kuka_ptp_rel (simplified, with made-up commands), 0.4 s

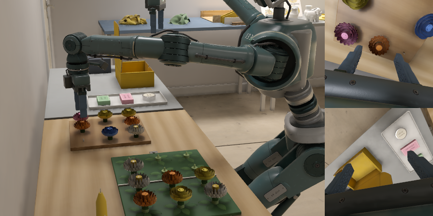R joints 133 23 -114 74 -52 97 -135, 490 -137 272, 0 0 -100, 0 100 0, 110. L joints 104 33 -111 42 -73 90 -138, 612 366 87, -1 1 -100, -57 82 1, 66. Torso joints 259. Base. Camera 73 1554 529, 22 -92 -32, -97 -23 0

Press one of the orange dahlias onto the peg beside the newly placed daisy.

R: PTP_REL {A1 0.02, A2 0.12, A3 -0.01, A4 0.21, A5 -0.02, A6 -0.09, A7 0.07}
L: PTP_REL {A1 -2.89, A2 1.01, A3 -2.68, A4 2.57, A5 1.21, A6 -5.43, A7 0.93}
